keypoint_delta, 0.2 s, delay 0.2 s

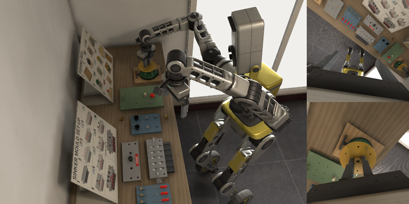R -78 1249 1384, 0 100 0, 65 0 76, 23. L 52 863 735, 0 100 0, -50 0 86, 110. Base. Camera 2166, -2 76 65, 100 3 0

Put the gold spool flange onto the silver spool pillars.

R503505503516501516486501482 L500500500 B500500500
